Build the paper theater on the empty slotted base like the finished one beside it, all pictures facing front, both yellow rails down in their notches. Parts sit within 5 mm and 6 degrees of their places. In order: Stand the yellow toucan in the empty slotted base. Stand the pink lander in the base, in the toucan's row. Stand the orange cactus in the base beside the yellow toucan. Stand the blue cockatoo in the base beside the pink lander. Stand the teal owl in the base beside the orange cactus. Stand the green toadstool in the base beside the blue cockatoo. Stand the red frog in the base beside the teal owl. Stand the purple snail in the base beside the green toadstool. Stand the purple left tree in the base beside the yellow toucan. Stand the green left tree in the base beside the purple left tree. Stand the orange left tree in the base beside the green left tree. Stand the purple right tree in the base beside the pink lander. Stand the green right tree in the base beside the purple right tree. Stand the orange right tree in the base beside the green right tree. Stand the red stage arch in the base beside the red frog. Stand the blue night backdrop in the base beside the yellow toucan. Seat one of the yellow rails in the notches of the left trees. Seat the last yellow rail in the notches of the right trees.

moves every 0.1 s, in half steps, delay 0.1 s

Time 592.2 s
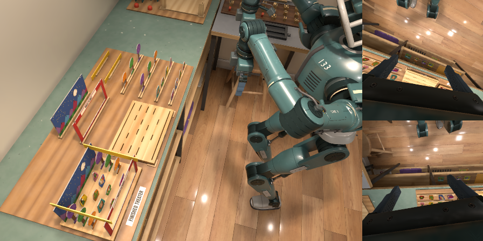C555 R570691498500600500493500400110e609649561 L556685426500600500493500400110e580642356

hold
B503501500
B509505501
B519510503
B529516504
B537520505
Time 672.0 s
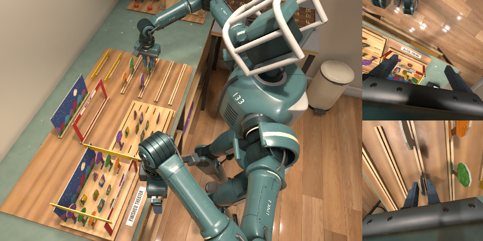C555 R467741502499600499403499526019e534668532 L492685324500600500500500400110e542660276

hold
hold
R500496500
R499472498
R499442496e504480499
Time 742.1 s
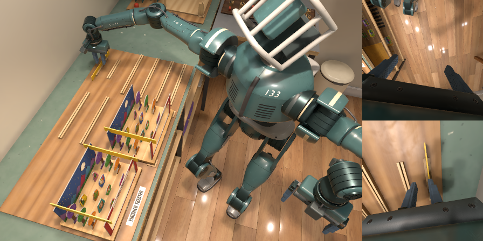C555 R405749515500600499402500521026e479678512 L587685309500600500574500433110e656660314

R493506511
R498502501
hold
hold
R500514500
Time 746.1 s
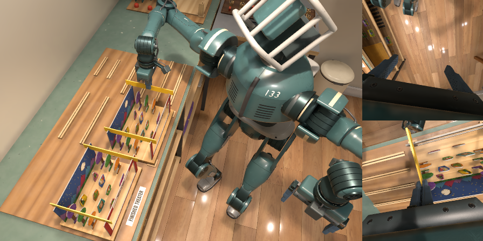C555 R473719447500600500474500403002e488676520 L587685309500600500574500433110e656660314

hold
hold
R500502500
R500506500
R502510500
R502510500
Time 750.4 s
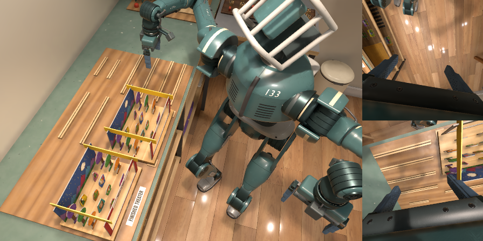C555 R476705477500600500475500403110e522669534 L587685309500600500574500433110e656660314

hold
hold
hold
hold
hold
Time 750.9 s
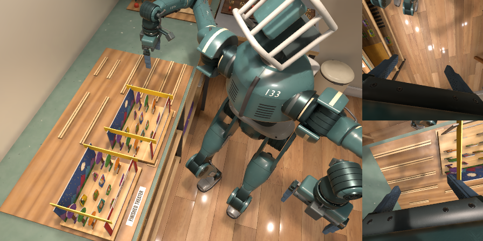C555 R476705477500600500474500403110e522669534 L587685309500600500574500433110e656660314

done
